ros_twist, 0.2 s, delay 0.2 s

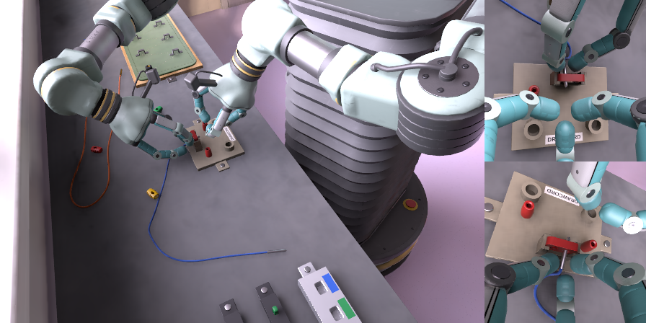R 496 -160 36, -54 45 -71, 60 80 5, 13, tips 0 -15 147, 12 7 146, -12 8 147. L 443 -131 61, 35 -40 -85, 9 -88 46, 13, tips 0 15 133, 13 -7 133, -12 -7 133. Base. Camera 752 303 527, -44 -50 -74, -68 73 -8

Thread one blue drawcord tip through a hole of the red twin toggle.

right_twist: {linear: {x: 0.012, y: -0.009, z: -0.012}, angular: {x: -0.28, y: 0.23, z: -0.36}}
right_gripper: {position: 0.017}
right_thumb: {thumb_x: 0.000, thumb_y: 0.000, thumb_z: 0.000}
right_index: {index_x: 0.000, index_y: 0.000, index_z: 0.000}
right_middle: {middle_x: 0.000, middle_y: 0.000, middle_z: 0.000}
left_twist: {linear: {x: 0.000, y: 0.000, z: 0.000}, angular: {x: 0.00, y: 0.00, z: 0.00}}
left_gripper: {position: 0.013}
left_thumb: {thumb_x: 0.000, thumb_y: 0.000, thumb_z: 0.000}
left_index: {index_x: 0.000, index_y: 0.000, index_z: 0.000}
left_middle: {middle_x: 0.000, middle_y: 0.000, middle_z: 0.000}
cmd_vel: {linear: {x: 0.000, y: 0.000}, angular: {z: 0.00}}
